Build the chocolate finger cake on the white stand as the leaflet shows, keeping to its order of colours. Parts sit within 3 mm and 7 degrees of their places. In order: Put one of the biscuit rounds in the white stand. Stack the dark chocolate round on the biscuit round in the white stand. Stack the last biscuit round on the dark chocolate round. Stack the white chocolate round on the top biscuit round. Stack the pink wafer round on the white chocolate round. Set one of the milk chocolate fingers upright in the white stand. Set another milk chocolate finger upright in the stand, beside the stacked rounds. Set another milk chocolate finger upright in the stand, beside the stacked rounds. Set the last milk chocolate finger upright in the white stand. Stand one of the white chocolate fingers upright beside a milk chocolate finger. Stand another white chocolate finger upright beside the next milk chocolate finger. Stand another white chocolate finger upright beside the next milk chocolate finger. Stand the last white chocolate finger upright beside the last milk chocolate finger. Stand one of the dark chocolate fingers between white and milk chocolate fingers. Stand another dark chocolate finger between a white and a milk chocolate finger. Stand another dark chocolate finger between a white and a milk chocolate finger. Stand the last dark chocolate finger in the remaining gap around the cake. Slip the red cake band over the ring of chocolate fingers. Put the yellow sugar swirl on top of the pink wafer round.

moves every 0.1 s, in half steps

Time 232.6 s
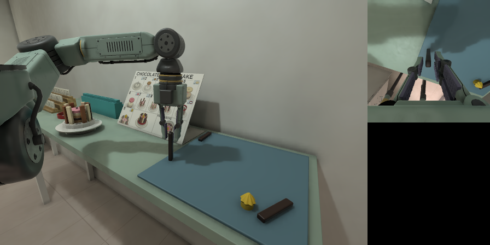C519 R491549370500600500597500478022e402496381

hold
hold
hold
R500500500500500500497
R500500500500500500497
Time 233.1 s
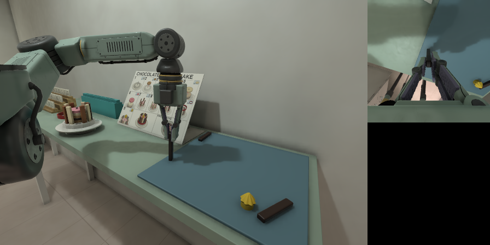C519 R491549370500600500597500478012e402496381

hold
R494492504500498500500
R488476510500494500500
R466452528500482500500
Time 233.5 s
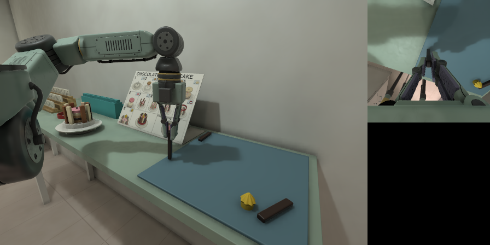C519 R490547371500600500598500479012e400495381

R438430552500466500500e444482464
R416436571500454500500e428488456
R403460583500446500500e424498452
R399486585500444502500
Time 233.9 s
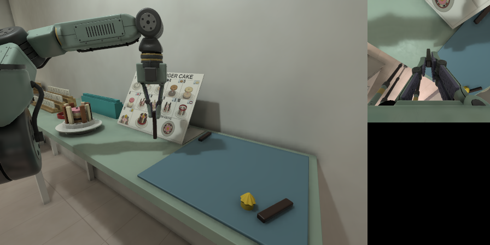C519 R475535385501600500600499509012e386493372

R399498587500444502500
R399500587500444502500
R399502587502444500500
R401500587502444500500
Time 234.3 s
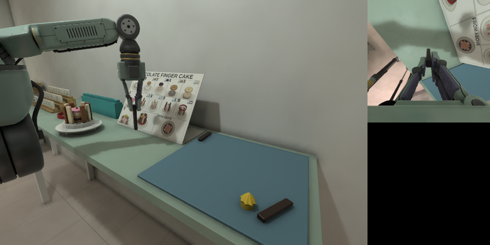C519 R454535403501600500588499548012e374493363

R401502587500444502500
R399502587500444502500
R401502585502444502500e488504488
R399500587502444502500
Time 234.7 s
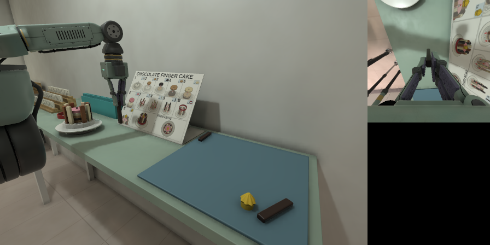C519 R433535421501600500562500579012e370494359

R399502589502444502500
R399502589502444502500
R401502587502444502500
R399500589502442502500
